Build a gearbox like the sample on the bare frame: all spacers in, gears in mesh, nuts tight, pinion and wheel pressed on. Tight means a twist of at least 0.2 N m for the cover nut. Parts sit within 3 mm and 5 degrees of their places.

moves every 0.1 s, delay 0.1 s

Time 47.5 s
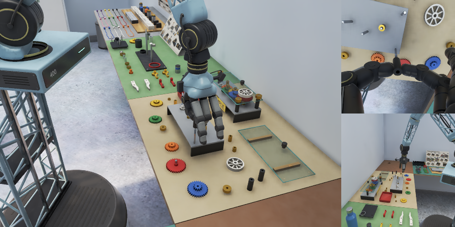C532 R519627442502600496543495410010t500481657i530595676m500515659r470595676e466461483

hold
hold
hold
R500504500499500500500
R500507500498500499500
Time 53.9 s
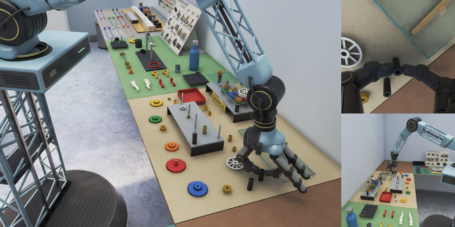C532 R570656411512599493586486451012t500480657i530617663m500515659r470617663e494501454

R500496500i500492506r500492506
R499490500i500492505m500493497r500492505
R498481503i500492505r500492505
R495474507i500492505r500492505e492480513
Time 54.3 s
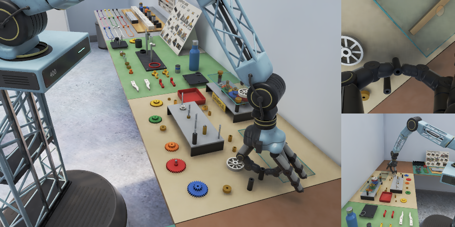C532 R570652411512599493586486451011t500480658i530607670m500515660r470607670e493498454

R491467515i500492505r500492504e488473519
R485464525500500501500e483466523
R479463535
R473464546i500499500r500495502
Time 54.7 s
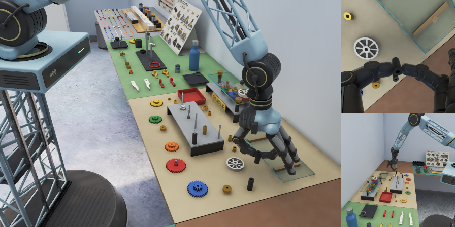C532 R564638420513599493586486451011t500480658i530600675m500515660r470599674e486485463

R468469553
R466473556501500502500
R464479557i500497501
R464483559
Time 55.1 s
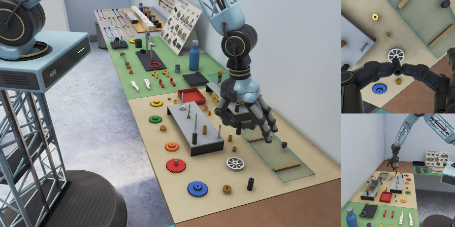C532 R551627442512599494586487451011t500480658i530599675m500515660r470595676e474469477

R463486561500500502500
R464489561i500497501m500493496
R464493560500500502500
R463495560501500502500
